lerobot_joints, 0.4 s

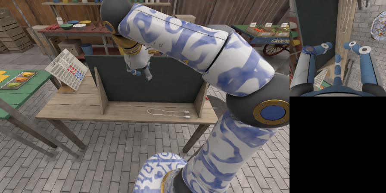R joints 48 19 110 86 132 -97 85, 432 153 502, 43 -23 -87, -75 44 -49, 35, tips 0 -25 146, 22 13 146, -22 13 146. Torso joints 568. Base. Head 0 46. Camera 22 152 774, 70 0 -72, 0 -100 0
{"j1.pos": 48.2, "j2.pos": 19.3, "j3.pos": 109.6, "j4.pos": 85.9, "j5.pos": 131.9, "j6.pos": -97.5, "j7.pos": 84.5, "grip.pos": 25, "thumb_x.pos": 0.0, "thumb_y.pos": -25.5, "thumb_z.pos": 146.4, "index_x.pos": 21.9, "index_y.pos": 12.9, "index_z.pos": 146.5, "middle_x.pos": -22.2, "middle_y.pos": 12.6, "middle_z.pos": 146.2, "t1.pos": 568.1, "forward.pos": 0.0, "left.pos": 0.0, "turn_left.pos": 0.0, "pan.pos": 0.0, "tilt.pos": 45.9}

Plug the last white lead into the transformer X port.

{"j1.pos": 47.9, "j2.pos": 19.2, "j3.pos": 109.2, "j4.pos": 85.8, "j5.pos": 131.9, "j6.pos": -97.4, "j7.pos": 84.5, "grip.pos": 25, "thumb_x.pos": 0.0, "thumb_y.pos": -25.7, "thumb_z.pos": 146.4, "index_x.pos": 22.1, "index_y.pos": 13.1, "index_z.pos": 146.6, "middle_x.pos": -22.6, "middle_y.pos": 12.4, "middle_z.pos": 146.6, "t1.pos": 568.1, "forward.pos": 6.2, "left.pos": 9.2, "turn_left.pos": -1.9, "pan.pos": -0.2, "tilt.pos": 45.9}
